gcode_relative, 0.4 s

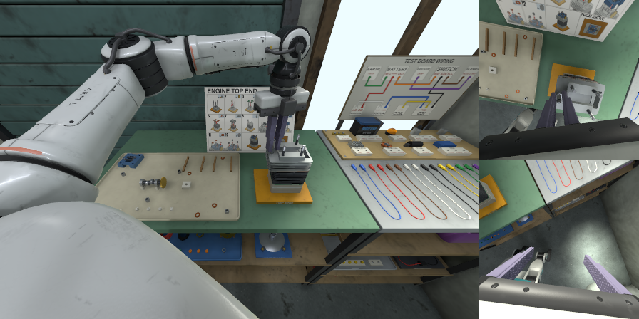R 405 -302 299, 0 0 -100, 0 -100 0, 128. L 529 184 204, 0 0 -100, 80 -60 0, 15. Base. Head 34 42. Camera 139 47 505, 62 42 -67, 56 -83 0

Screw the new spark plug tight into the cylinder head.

T2 G91 G1 X0.2 Y-0.4 Z-0.1 A0.0 B0.0 C-46.2 S0.0
